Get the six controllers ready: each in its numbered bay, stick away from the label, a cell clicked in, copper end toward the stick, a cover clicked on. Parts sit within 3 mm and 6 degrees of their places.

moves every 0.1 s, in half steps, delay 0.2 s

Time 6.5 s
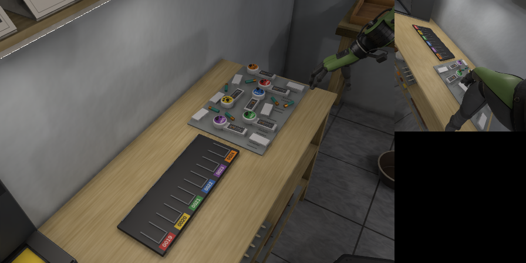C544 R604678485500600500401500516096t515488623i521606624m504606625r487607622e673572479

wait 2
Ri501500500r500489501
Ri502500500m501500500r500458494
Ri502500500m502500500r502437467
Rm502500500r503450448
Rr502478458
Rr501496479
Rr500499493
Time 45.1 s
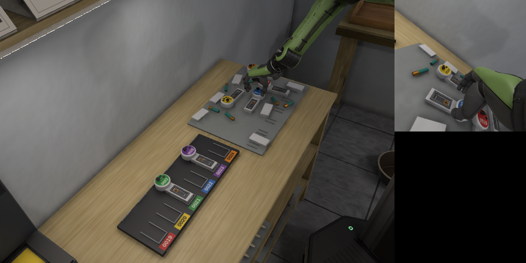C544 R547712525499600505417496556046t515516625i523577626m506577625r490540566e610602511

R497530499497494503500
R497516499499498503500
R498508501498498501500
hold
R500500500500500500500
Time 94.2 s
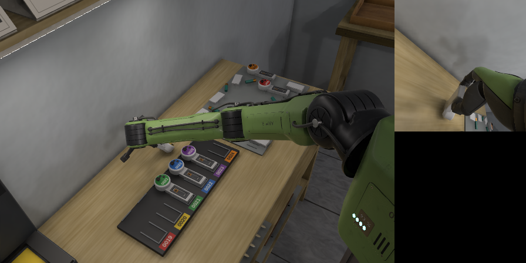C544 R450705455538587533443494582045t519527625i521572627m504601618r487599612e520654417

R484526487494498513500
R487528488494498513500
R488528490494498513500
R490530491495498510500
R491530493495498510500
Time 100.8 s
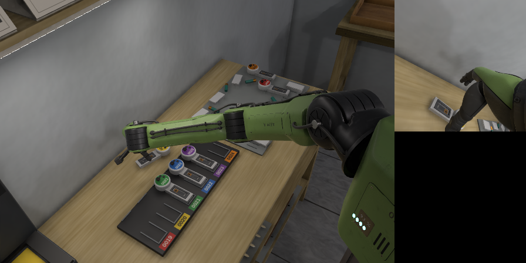C544 R440704448515594530443483581096t515487623i523606624m506607625r490540566e522655417

R456504444489488504500t500516501i500485501m500487500
R439508420482482504500t500514500i500488500m500488500
R431506404481478505500t500514500i500488500m500488500
R431502398481476507500t500507500i500489500m500488500
R433498397484478508500t500505500i500495500m500489500
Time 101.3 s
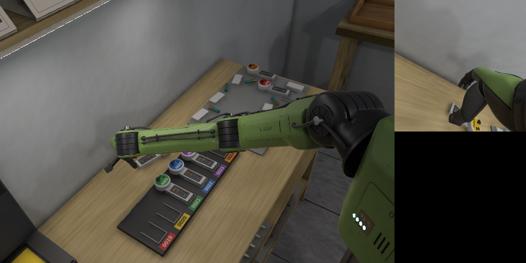C544 R429705433509597521436490576067t515507624i523587625m506591625r490540566e516657410

R437494397484478508500t500503500i500497500m500495500
R445492407486480507500t499500500i500499500m501500500
R455490423489484506500t500509499i500494499m500497499r500500499
R470492447493488505500t500501500i500499500m500498500r500501500
R482494468497492503500t501508500i500496500m500495500r500500499
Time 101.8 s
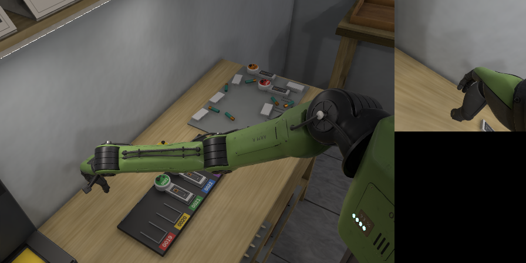C544 R412704406501600507422496563049t515515624i523578625m506580625r490540566e507660395

R492498484t500497501i500502501m500500501r500500501
R498500494498500501500
hold
hold
hold
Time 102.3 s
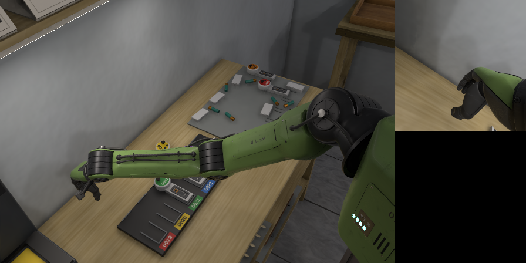C544 R409703400499600505419496559045t515517625i523577626m506577625r490540566e504659390

hold
hold
hold
R502500499
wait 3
B499500496
B497500483
B494500465
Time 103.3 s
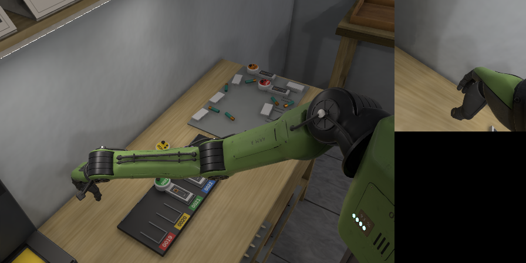C544 R409704400499600505419496559046t515516625i523577626m506577626r490540566e504660391

R502498506 B492500449
B490501439
R503500501500500500500 B490501435
B490501438
B491501447
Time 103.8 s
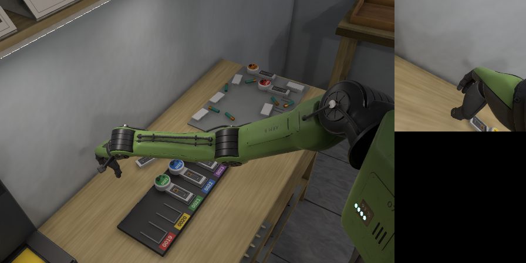C544 R424703427499600505429496570046t515516625i523577626m506577626r490540566e517660403

B493500461
B497500479
R497500497
R494500496
hold
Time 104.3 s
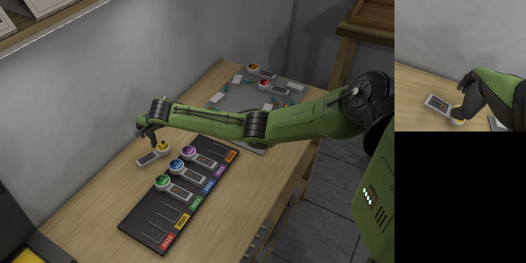C544 R448703455500600505442496581046t515516625i523577626m506577626r490540566e535660416

hold
hold
R500512500500500500500
R500526500
R505546502497498499500
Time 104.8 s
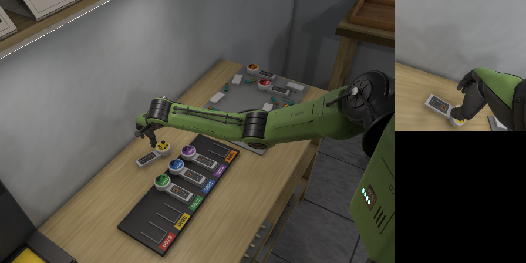C544 R447703454500600505441496581046t515516625i523577626m506577626r490540566e534660416

R508562504497498499500
R505568502497496499500
R503560501496496499500
R500542500
R502526499
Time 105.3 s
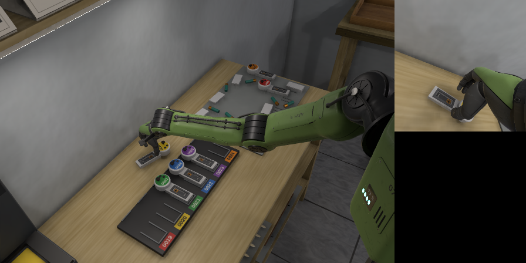C544 R448717455501600503440499580046t515516625i523577626m506577626r490540566e534661414

R502514499
R500508500
R500502500500500500500
hold
hold
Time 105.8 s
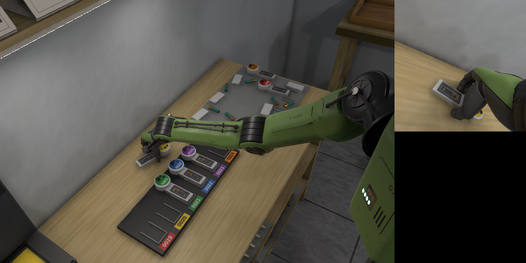C544 R448724455501600501439500579046t515516625i523577626m506577626r490540566e532661412

hold
Rt500506500i500494500m500495500
hold
Rt500506500i500494500m500494500
Rt500505500i500493500m500494500
Rt500505500i500493500m500494500
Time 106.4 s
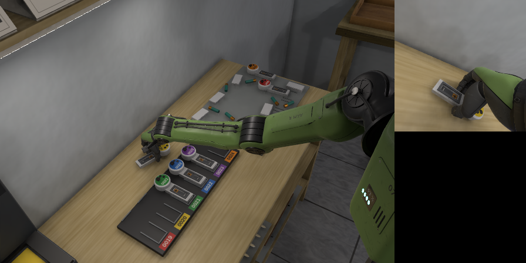C544 R448724455501600501439500579037t515521625i523572626m506573626r490540566e532661412

Rt500501500i500498500m500494500
Rt500507499i500496499m500498499r500500499
Rt501516496i499493498m500495498r500500497
Rt502524493i499489497m500492496
Rt502524493i499489496m500491496r500500497
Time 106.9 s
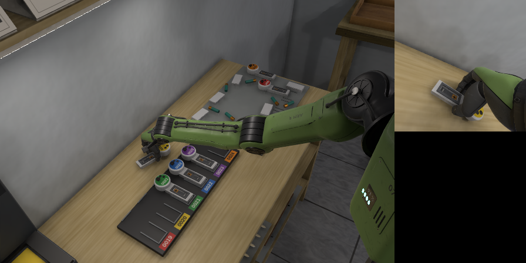C544 R448724455501600501439500579031t515522625i524568626m506568626r490540566e532661412

R499496498t502524493i499486496m500489496r500500497
R499488498r500500497
R499474498502502499500r500500497
R500458500503502501500t503524493r500500497
R497436499504502501500
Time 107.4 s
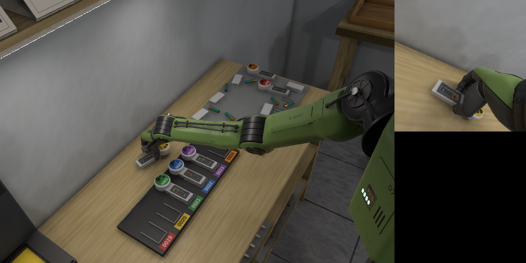C544 R448722455501600501439500579029t515525625i525567626m507569625r490540561e533661413

R497412499506504500500r500501498
R505416526510504505500
R522454571519502510500
R537484606524500513500t504524493r500501499
R543494616525496516500
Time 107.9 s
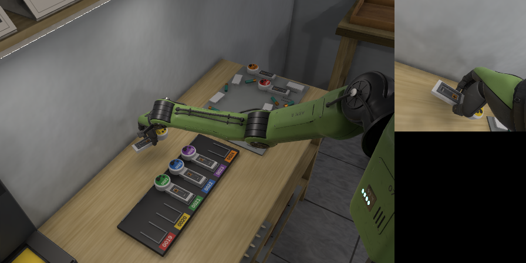C544 R449704459498600509442492581029t515524625i525567626m507568625r490541557e536660417

R548490614527492516500
R554484612529488515500r499501499
R561480608529480515500
R567480601528474513500
R572482587524468508500
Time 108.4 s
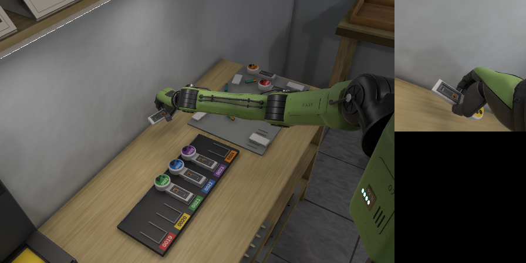C544 R459702488485594529440468573029t516524625i525567626m507568625r490542556e552656432

R573488567518462504500
R574494545514458497500
R576498528508456493500
R578504510500454487500
R581508494493452481500
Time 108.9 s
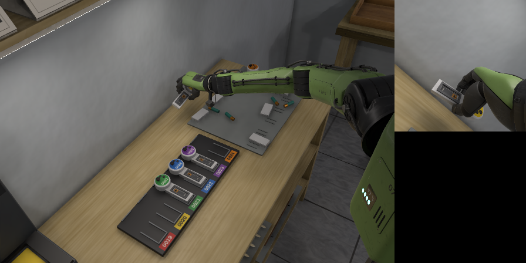C544 R480698510467586539421452539029t516524625i525567626m507568625r489543556e572642447

R587512481487452477500
R593514470482454473500
R601514463478456468500
R606512459474460463500
R602508459474468463500
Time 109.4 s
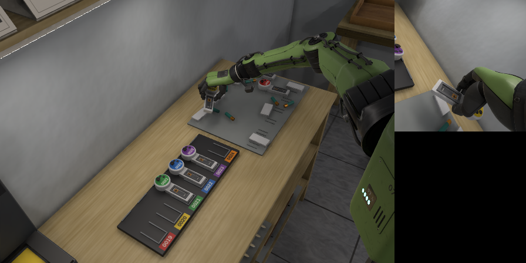C544 R503701506472595516404472504029t516524625i525567626m507568625r489543556e580625454

R588504461475474467500
R566500470480482475500
R544498480486490484500
R524498489492494490500
R509498495
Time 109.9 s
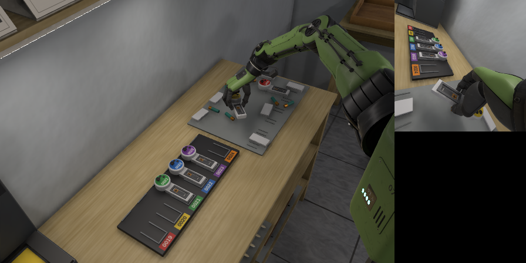C544 R526703496497600493402496483029t516524625i525567626m507568625r489543556e579615456

R501498497499500498500
hold
hold
B500500503
B500500514
B500500530
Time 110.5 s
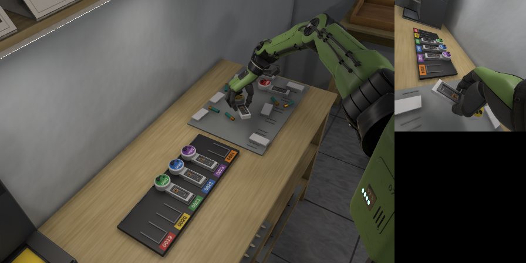C544 R529703495502599489402500481029t516524625i525567626m507568625r489543556e578613456

R495498498 B500500545
B500500557
B500500566
R499498498 B500500570
B500500571
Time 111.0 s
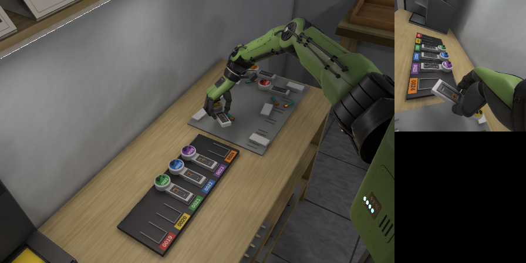C544 R505703482504599490406500466029t516524625i525567626m507568625r489543556e562613453

B500500569
B500500563
B500500553
B500500540
R503500501 B500500526
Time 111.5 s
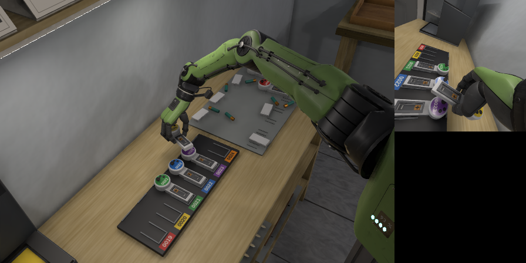C544 R470703454506599491417500444029t516524625i525567626m507568625r489543556e532613439

R503500503 B500500512
B495500510
R503498503 B487500521
R502496499 B477499538
R501496497 B470499552
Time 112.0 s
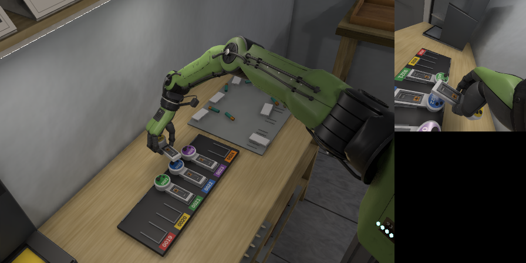C544 R461703444507599492422500437029t516524625i525567626m507568625r489543556e523613433

R501498496 B464498562
B461498568
R499500498 B460497569
B462498565
B466498557
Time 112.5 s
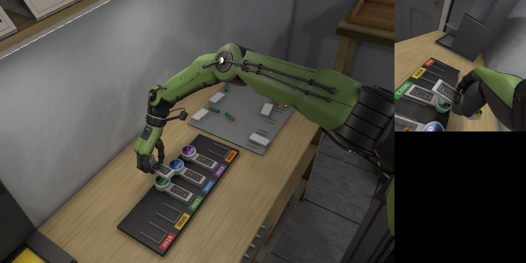C544 R455703424509599493436500424029t516524625i525567626m507568625r489543556e518613425

B473499546
R498498501 B481499532
R498500501 B491500515
R501500502
R501500502
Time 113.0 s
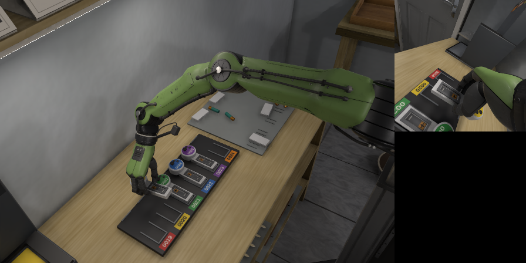C544 R453703404510599495452500412029t516524625i525567626m507568625r489543556e514613417

hold
hold
R508504493499502498500
R513514484499504496500
R521532475499506496500
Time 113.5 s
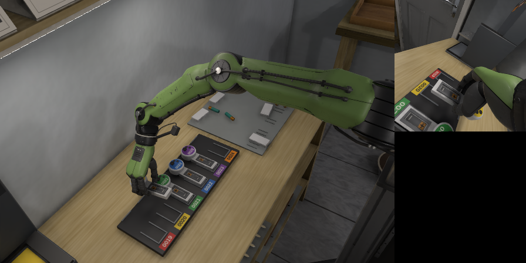C544 R453703404510599495452500412029t516524625i525567626m507568625r489543556e514613417

R527546469500508500500
R520546478504510505500
R508538493506508511500
R502524499506506511500
R502514499
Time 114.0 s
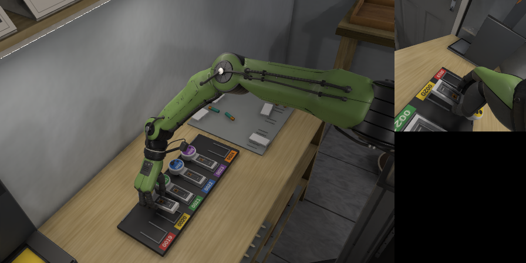C544 R458713398509599495446501416029t516524625i525567626m507568625r489543556e516615419

hold
hold
hold
Rt504524492i497486496
hold
R500502500501500502500
